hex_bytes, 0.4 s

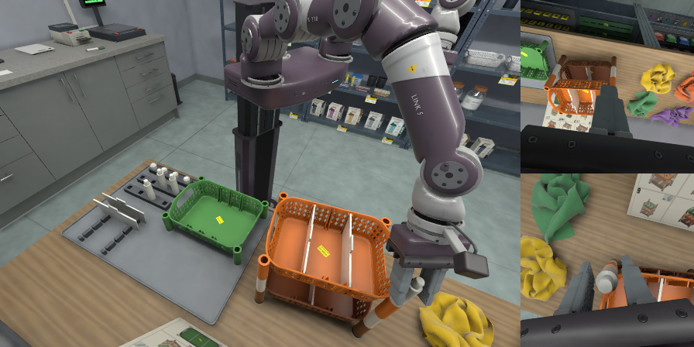R 277 409 151, 0 91 -41, -100 0 -1, 38. L 393 252 558, -17 93 -32, 89 0 -45, 0. Base. Camera 680, 3 68 73, 100 -5 0

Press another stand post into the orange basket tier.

8D088356B7D97F884C98E8017FB7FE800800800FFF800800800
